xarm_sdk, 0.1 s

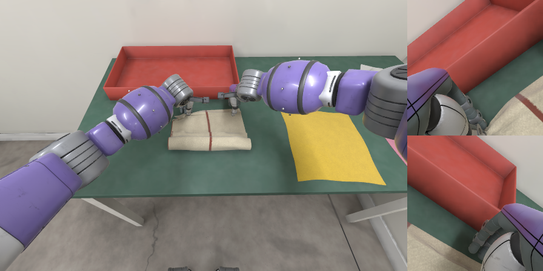R 628 -115 37, 0 0 -100, 100 1 0, 36, tips 15 21 125, 21 72 125, 4 72 125, -12 73 122. L 627 59 20, 0 0 -100, -100 0 0, 0, tips 15 -40 126, 22 -53 126, 3 -44 124, -12 -47 122. Base. Head 0 55. Camera 139 0 548, 57 0 -82, 0 -100 0
right.set_servo_cartesian([628.2, -115.4, 37.1, 179.8, -0.1, 90.4])
right.set_gripper_position(315)
right.move_thumb(15.0, 21.3, 124.6)
right.move_index(21.1, 71.8, 125.2)
right.move_middle(3.9, 72.0, 125.5)
right.move_ring(-12.4, 72.7, 121.5)
left.set_servo_cartesian([627.1, 58.7, 20.3, -179.8, 0.1, -90.1])
left.set_gripper_position(0)
left.move_thumb(14.9, -40.2, 125.6)
left.move_index(21.6, -52.6, 126.4)
left.move_middle(3.1, -44.2, 124.0)
left.move_ring(-12.4, -47.3, 122.0)
base.move(0.0, 0.0, 0.0)
head.move(-0.1, 55.1)

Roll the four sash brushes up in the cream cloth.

right.set_servo_cartesian([627.2, -114.4, 34.1, 179.8, -0.1, 90.4])
right.set_gripper_position(320)
right.move_thumb(15.2, 21.3, 124.6)
right.move_middle(3.9, 71.9, 125.5)
right.move_ring(-12.9, 72.5, 121.6)
left.set_servo_cartesian([627.0, 58.8, 20.2, -179.8, 0.1, -90.1])
left.move_thumb(20.7, -82.7, 101.9)
left.move_index(18.4, -26.8, 113.7)
left.move_middle(5.7, -36.0, 118.7)
base.move(0.1, 0.2, 0.0)
head.move(0.1, 55.1)
